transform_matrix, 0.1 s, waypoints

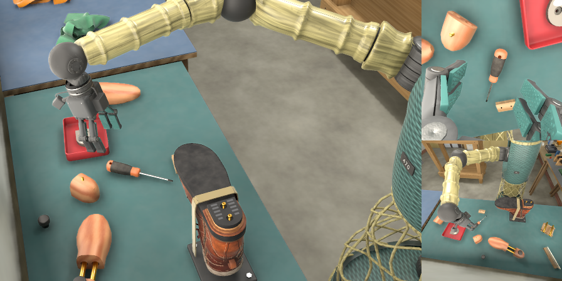R 912 -262 144, -22 9 -97, -51 -86 3, 79. Camera 854 807 1078, -15 -72 -68, -98 21 0
matrix: 0.834 -0.507 -0.216 0.912 -0.501 -0.861 0.088 -0.262 -0.231 0.034 -0.972 0.144; gripper: 0.079

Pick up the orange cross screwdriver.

matrix: 0.860 -0.457 -0.226 0.914 -0.440 -0.890 0.122 -0.281 -0.257 -0.005 -0.966 0.105
